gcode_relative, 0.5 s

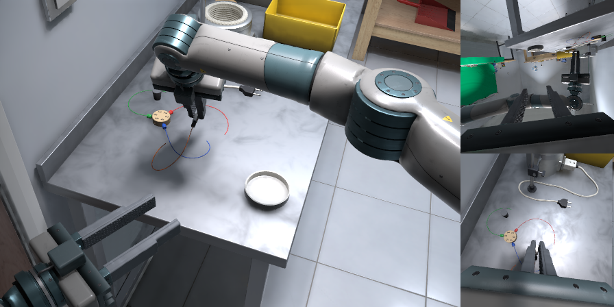R 870 -75 68, 34 -26 -90, -62 -79 0, 10. L 580 110 157, 27 -96 0, 96 27 0, 50. Camera 173 229 717, 61 -34 -71, -44 -90 6

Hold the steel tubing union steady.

T1 G91 G1 X-81.6 Y5.0 Z68.6 A0.1 B0.3 C-12.5 S0.0
